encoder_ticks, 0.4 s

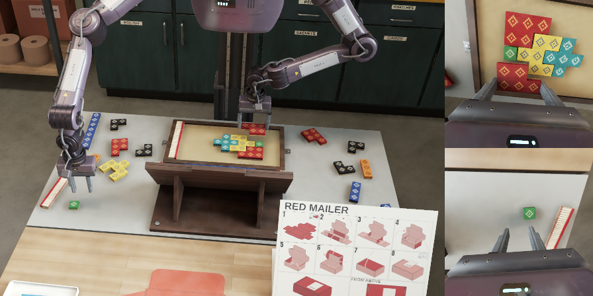R joints 53 48 -85 47 -57 -2 81, 483 -456 45, 0 1 -100, 11 -99 -1, 41. L joints -3 42 -76 116 -21 -72 102, 112 79 54, 0 0 -100, 3 -100 0, 89. Torso joints 930. Base. Camera 1594 49 1204, -76 -4 -65, -8 100 2
2650,2591,1081,2582,1404,2025,2971,41,2013,2530,1184,3367,1804,1223,3206,89,930,0,0,2048

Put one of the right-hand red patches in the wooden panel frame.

2700,2424,926,2263,1433,2211,2915,41,2035,2518,1151,3339,1819,1237,3194,84,930,0,0,2048
